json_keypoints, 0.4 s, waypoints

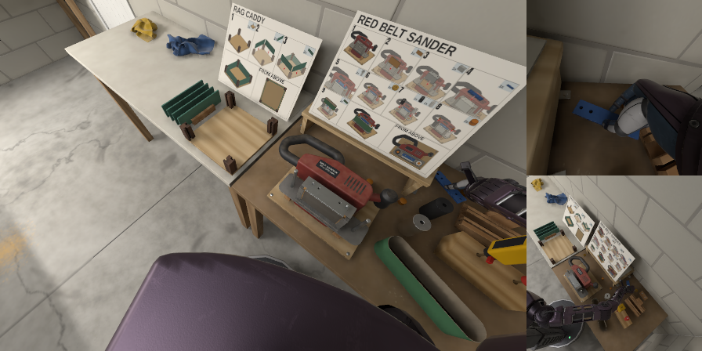R 575 -476 43, 32 19 -93, 54 -84 2, 8, tips 13 24 104, 13 51 105, 6 38 53, -8 36 47, -18 35 43. Base. Head 19 61. Camera 113 17 627, 46 16 -88, 32 -95 0
{"arm": {"points": [536.5, -498.4, 154.6, 567.8, -464.2, 43.0, 583.0, -488.0, 43.6], "thumb": [13.3, 23.7, 104.0], "index": [13.5, 50.8, 104.5], "middle": [5.8, 38.2, 52.7], "ring": [-8.3, 35.8, 47.4], "little": [-18.2, 34.7, 42.8]}, "base": [0.0, 0.0, 0.000], "head": [0.324, 1.069]}

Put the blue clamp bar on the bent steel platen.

{"arm": {"points": [537.0, -498.5, 158.6, 570.6, -467.8, 47.1, 581.4, -484.6, 47.5], "thumb": [15.3, 38.8, 100.2], "index": [15.4, 37.6, 100.4], "ring": [-8.3, 36.0, 47.2], "little": [-17.9, 34.7, 42.7]}, "base": [-0.2, 0.1, 0.000]}
